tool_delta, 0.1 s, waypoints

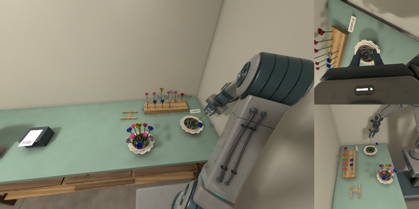R 326 548 546, -11 94 32, 57 33 -76, 35. Base. Camera 736, 0 67 75, 100 0 0

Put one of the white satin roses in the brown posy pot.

R497519505500498507494 B500500500
